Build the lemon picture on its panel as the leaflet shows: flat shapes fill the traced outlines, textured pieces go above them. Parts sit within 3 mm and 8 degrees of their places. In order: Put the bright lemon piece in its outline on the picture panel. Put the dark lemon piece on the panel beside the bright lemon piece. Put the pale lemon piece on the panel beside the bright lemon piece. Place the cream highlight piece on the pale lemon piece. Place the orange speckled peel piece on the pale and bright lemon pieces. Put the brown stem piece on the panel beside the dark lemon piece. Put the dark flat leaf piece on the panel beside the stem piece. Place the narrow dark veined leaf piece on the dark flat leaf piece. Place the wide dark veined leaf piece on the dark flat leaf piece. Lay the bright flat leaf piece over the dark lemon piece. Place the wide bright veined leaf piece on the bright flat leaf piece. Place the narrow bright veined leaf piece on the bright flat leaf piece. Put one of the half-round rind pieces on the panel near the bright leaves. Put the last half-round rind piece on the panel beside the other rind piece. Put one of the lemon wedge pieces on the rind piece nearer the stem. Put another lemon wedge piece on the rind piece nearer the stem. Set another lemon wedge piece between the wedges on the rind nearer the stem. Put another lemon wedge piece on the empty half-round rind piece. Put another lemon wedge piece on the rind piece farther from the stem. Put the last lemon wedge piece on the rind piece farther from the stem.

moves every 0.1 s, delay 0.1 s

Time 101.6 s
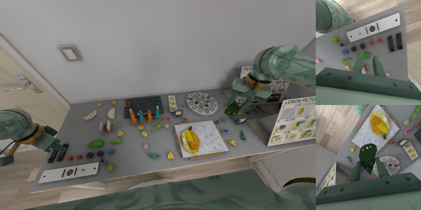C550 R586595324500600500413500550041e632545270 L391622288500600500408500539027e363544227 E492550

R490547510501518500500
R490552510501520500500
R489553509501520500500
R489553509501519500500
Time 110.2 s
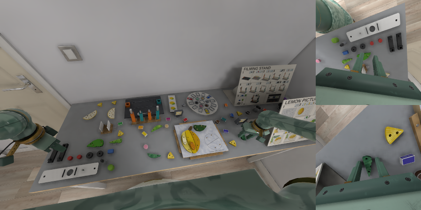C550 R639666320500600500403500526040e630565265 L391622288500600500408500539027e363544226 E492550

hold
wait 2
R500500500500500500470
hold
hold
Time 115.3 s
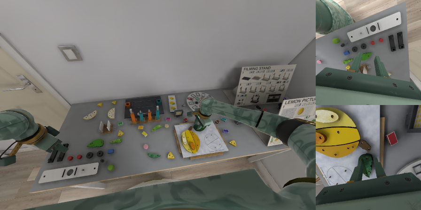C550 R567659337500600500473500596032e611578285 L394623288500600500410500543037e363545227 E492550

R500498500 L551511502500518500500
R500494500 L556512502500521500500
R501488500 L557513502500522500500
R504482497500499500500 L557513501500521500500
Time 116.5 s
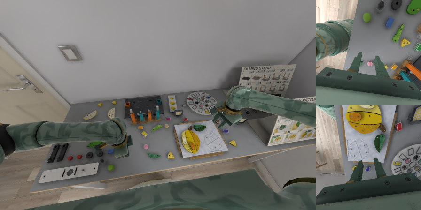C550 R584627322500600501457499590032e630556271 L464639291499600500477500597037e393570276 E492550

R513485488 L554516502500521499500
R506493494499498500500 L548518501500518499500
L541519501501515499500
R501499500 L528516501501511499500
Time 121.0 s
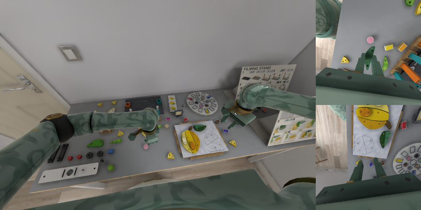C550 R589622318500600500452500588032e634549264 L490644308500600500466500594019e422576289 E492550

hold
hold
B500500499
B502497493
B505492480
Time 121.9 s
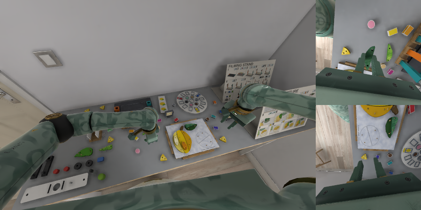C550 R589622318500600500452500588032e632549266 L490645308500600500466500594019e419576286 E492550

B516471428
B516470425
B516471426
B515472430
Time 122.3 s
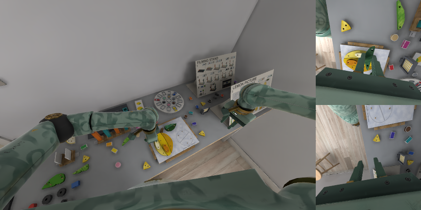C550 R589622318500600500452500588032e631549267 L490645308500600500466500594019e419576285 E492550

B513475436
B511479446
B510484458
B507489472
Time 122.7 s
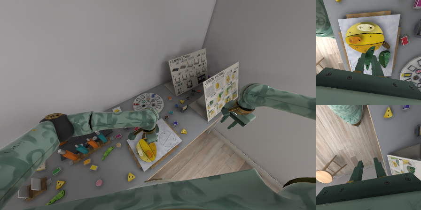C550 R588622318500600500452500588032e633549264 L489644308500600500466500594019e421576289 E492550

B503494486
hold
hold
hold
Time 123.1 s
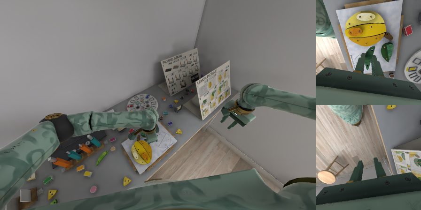C550 R589622318500600500452500588032e634549265 L490644308500600500466500594019e422576289 E492550

hold
hold
hold
L501501505500495500500
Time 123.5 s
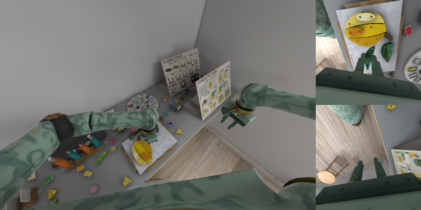C550 R589622318500600500452500588032e634549265 L490645308500600500466500594019e422576289 E492550

L501503512500489500500
L497507521500482500500
L492510527501477500500
L491513528501476500500
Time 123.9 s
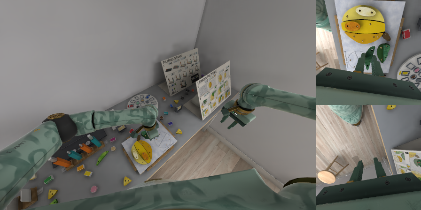C550 R589622318500600500452500588032e634549265 L489647315500600500448500586019e423577289 E492550

L491515525501478500500
L492513518500484500500
L493510512500490500500
L496508506501495500500
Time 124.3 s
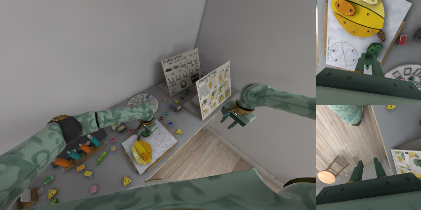C550 R589622318500600500452500588032e634549264 L485653324500600499427500568019e426578289 E492550

L499506502
L500504499
L500503499
hold
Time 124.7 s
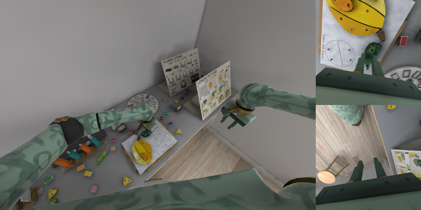C550 R589622318500600500452500588032e634549265 L484655325500600500425500566019e426580288 E492550

hold
hold
L500502498
L499504497500499500500
L499505497
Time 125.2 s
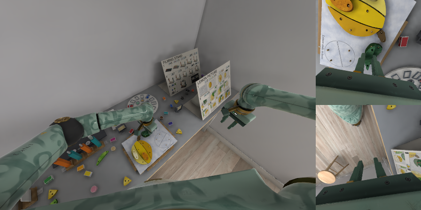C550 R589622318500600500452500588032e634549265 L484656324500600500425500566019e426580288 E492550

L499504499500499499500
L500503500
L500502501
L501502501
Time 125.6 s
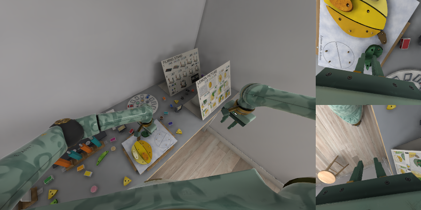C550 R589622318500600500452500588032e634549265 L484658324501600500424500565019e426581287 E492550

L501503501
hold
hold
hold
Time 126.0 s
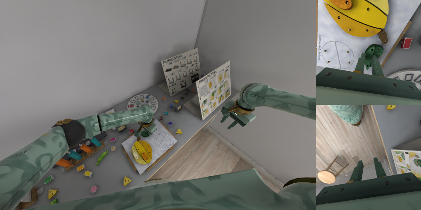C550 R589622318500600500452500588032e634549265 L484659325501600500424500565019e427582287 E492550

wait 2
L500500500500500500510
L500500500500500500509
L500499499
hold
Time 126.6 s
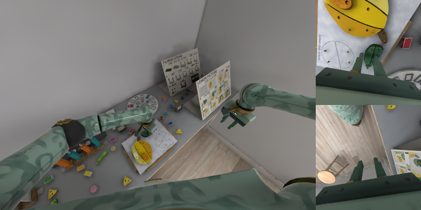C550 R589622318500600500452500588032e634549265 L485659325501600500424500565028e427582287 E492550

hold
hold
L499497500
L499491500
L497486497500499500500
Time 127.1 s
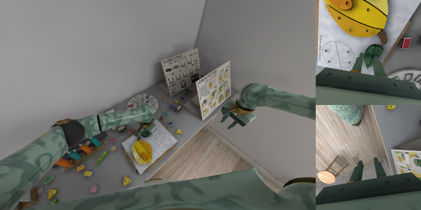C550 R589622318500600500452500588032e634549265 L484658325500600500424500565028e427582287 E492550

L491483491500498500500
L480481482500489501500
L469479470499475500500
L461481461499466500500
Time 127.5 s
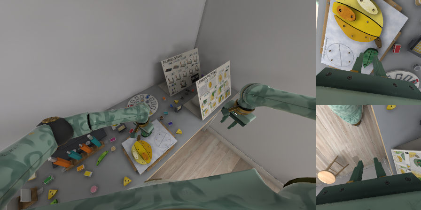C550 R589622318500600500452500588032e634549264 L479650319500600501417499556028e419578287 E492550

L458488456499462500500
L458494453499462500500
L458497452499462500500
L458499453499463500500
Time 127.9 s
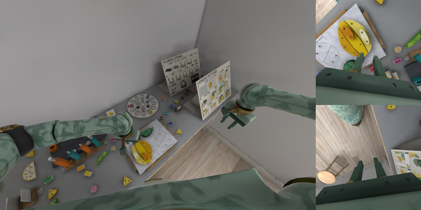C550 R589622318500600500452500588032e634549265 L461645301501600501400501505028e398575278 E492550

L458500452498464500500
L458500452498465500500
L459500453499465501500
L458501454499466501500
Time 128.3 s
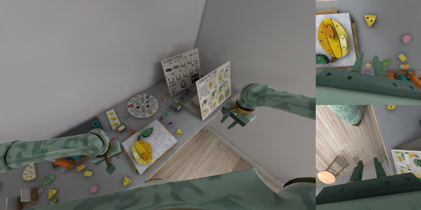C550 R589622318500600500452500588032e634549264 L444645281501600500411501454028e380572260 E492550

L457501454499466500500
L457500455499466500500
L457500456499467500500
L455500458500468500500
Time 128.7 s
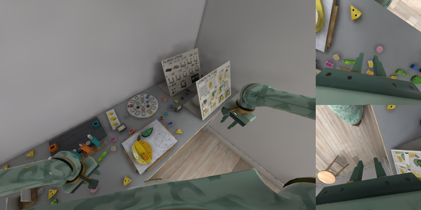C550 R589622318500600500452500588032e634549265 L426645262500600500445500417028e368563236 E492550

L454500459500468500500
L453500460499468500500
L452500461499468500500
L450500463499468501500
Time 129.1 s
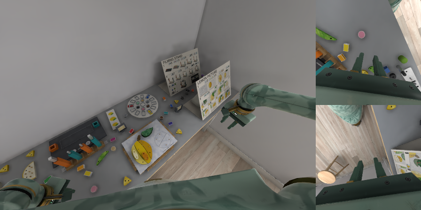C550 R589622318500600500452500588032e634549265 L403645243501600500495500400028e363539211 E492550

L449500465499468501500e508465471
L448501467500468500500
L447501469500469500500
L445502471500469500500
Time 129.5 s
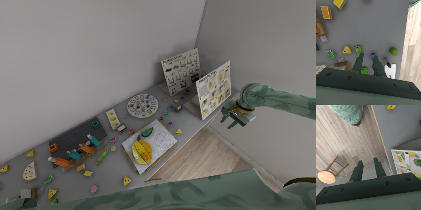C550 R589622318500600500452500588032e634549265 L381646228500600500541500409028e367526201 E492550

L445504474499469500500
L447506478499472500500
L452510484500478501500e496505511
L461511489500486501500e497510504
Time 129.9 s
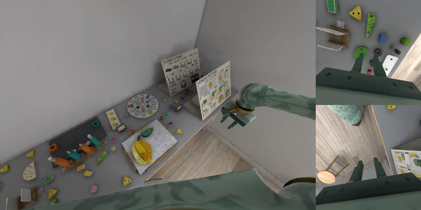C550 R589622318500600500452500588032e634549265 L361648220501600500572499430028e367523203 E492550

L474510493
L486508496500499500500
L495508498
L499506499
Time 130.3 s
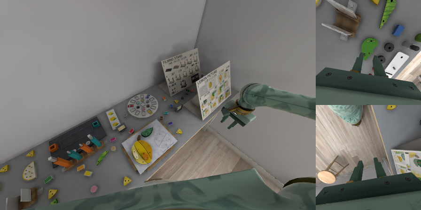C550 R589622318500600500452500588032e634549265 L351652217501600500577500437028e365528204 E492550

L500504500
hold
hold
hold
hold
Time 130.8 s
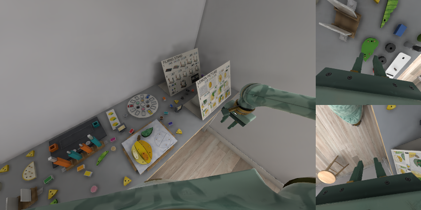C550 R589622318500600500452500588032e634549265 L351653217500600500577500437028e365529204 E492550

L500507501500500500534
L499514502500501500500
L499519502
L498521502500501501500
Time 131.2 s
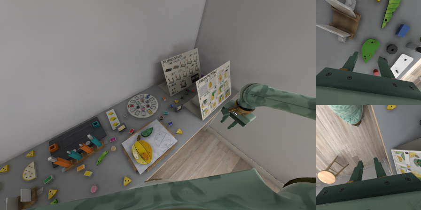C550 R589622318500600500452500588032e634549265 L351658218501600500577500436062e364534207 E492550

L499520501
L500516500
L500510499
L499505499
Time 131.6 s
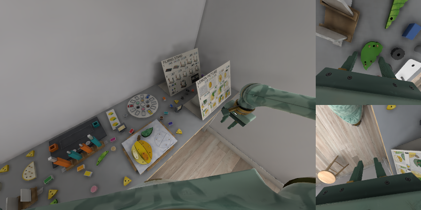C550 R589622318500600500452500588032e634549265 L351665218500600500576500436062e364539210 E492550

L499502500
hold
hold
hold
hold
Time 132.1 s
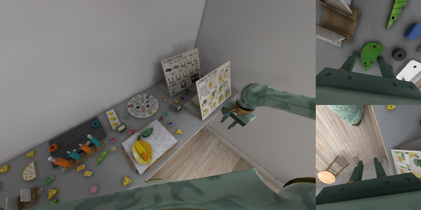C550 R589622318500600500452500588032e634549265 L351666218500600500576500436062e363541210 E492550

L500500500500500500470
hold
hold
hold
hold
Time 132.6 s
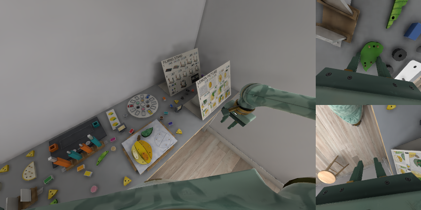C550 R589622318500600500452500588032e634549265 L351666218500600500576500436045e363541210 E492550

L500499500
L500496500
L500491500
L502484499500502500500
L507478498500505499500
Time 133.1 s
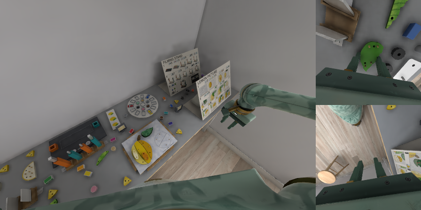C550 R589622318500600500452500588032e634549265 L350664218500600500576500435045e364539210 E492550

L516470497500513499500
L528461497500524499500
L537463498501533500500e510464482
L543475501501538499500e510478479
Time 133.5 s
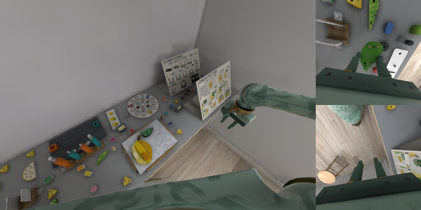C550 R589622318500600500452500588032e634549265 L361648217499600500551500414045e367523203 E492550

L544488505501539499500e507494483
L543495509500540499500
L542498513500540499500
L541499516500540499500
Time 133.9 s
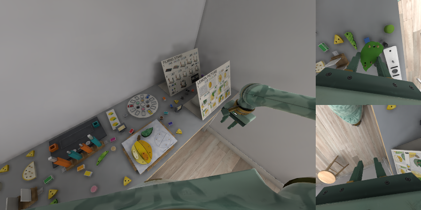C550 R589622318500600500452500588032e634549265 L377645219500600500502500400045e369521198 E492550

L540499519501540500500
L540499521501539500500
L540499524500539499500
L539500527500539499500
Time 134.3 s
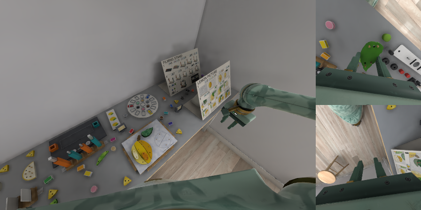C550 R589622318500600500452500588032e634549265 L396645229500600500440500420045e365530204 E492550

L538500530500539499500
L538500531500539500500
L539499533501540500500
L538499536501540500500
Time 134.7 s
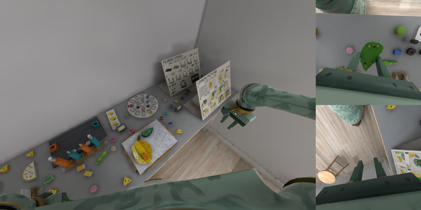C550 R589622318500600500452500588032e634549265 L412645242500600500406500467045e363545215 E492550

L538500537500539500500
L538500538500539500500e510542545
L538500539501540500500
L538500539501540500500
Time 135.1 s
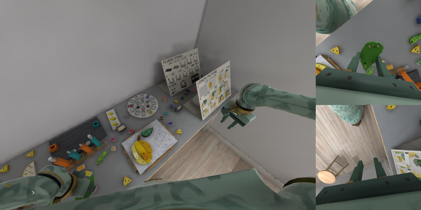C550 R589622318500600500452500588032e634549265 L427645257500600500402500518045e365560228 E492550

L539500539500540500500
L539500540500539500500
L539500540501539500500
L540500540501539500500
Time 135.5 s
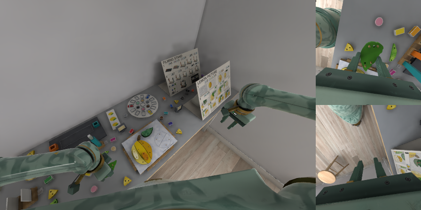C550 R589622318500600500452500588032e634549265 L443645274500600500428500569045e375572250 E492550

L540501539500540500500
L541502539500540500500
L542504538501540499500
L543507537501540499500
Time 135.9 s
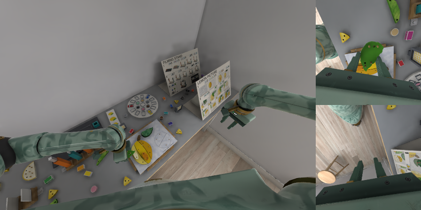C550 R589622318500600500452500588032e634549265 L463646292499600499487501599045e395578273 E492550

L541511534501536499500
L538515529501531499500
L531515522501522499500
L521513514501511499500
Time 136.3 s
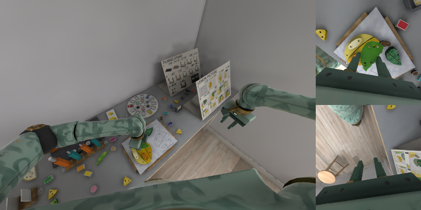C550 R589622318500600500452500588032e634549265 L478652304500600499529501596045e409581281 E492550

L511510508
L503509503
L500506500
L499504499
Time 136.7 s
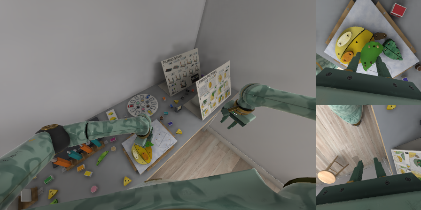C550 R589622318500600500452500588032e634549265 L482656307500600500535500594045e417584282 E492550

L499502499
hold
L500500500
hold
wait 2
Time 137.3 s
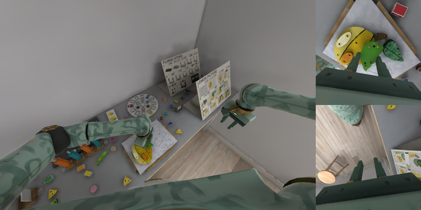C550 R589622318500600500452500588032e634549265 L482657307500600500534500594045e417584282 E492550

L501501499
L501503498
L501504498
L501504499
L501503499
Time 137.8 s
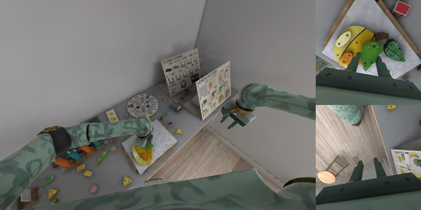C550 R589622318500600500452500588032e634549265 L482658307500600500534500594045e417585282 E492550

L501503499
L501503499
L501503499
L500504500
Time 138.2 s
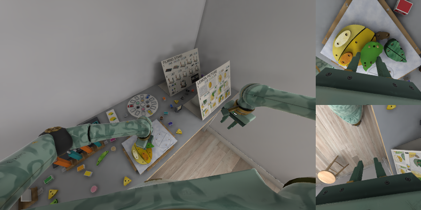C550 R589622318500600500452500588032e634549265 L483660306500600500534500594045e418586281 E492550

L500505500
hold
L500501500
hold
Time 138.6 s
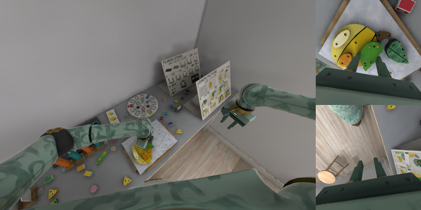C550 R589622318500600500452500588032e634549265 L483661307500600500534500594045e419586281 E492550

hold
L499500500500499501510
L499500500500499501508
L500500500500500500500
hold
